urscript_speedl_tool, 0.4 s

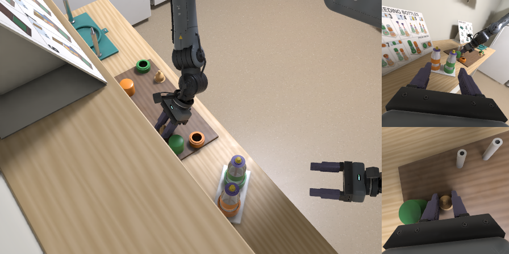R -80 1166 743, -47 84 -27, -49 0 87, 32. L 340 1016 495, -96 21 18, 18 0 98, 66. Base. Camera 1197, 1 84 54, 100 -1 0

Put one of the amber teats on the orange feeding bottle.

speedl(in_tool([0.006, -0.003, -0.011, 0.00, 0.00, 0.00]), a=5) # right
rq_move(183) # right
speedl(in_tool([0.000, 0.000, 0.000, 0.00, 0.00, 0.00]), a=5) # left
rq_move(76) # left
set_base([0.000, 0.000, 0.000])
